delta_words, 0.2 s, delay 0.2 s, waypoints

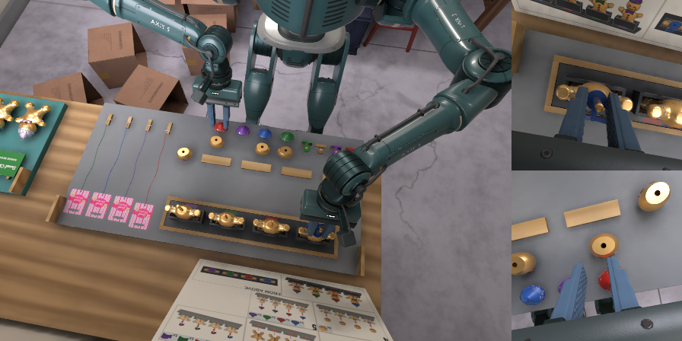R -93 642 380, -5 94 -34, -99 0 16, 25. L 146 636 92, -5 94 -34, -99 1 17, 21. Base. Camera 746, 0 94 35, 100 -1 0

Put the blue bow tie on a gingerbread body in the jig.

R near 1 tipaway 0 L right 0 ccw 1 open 13 B500501500
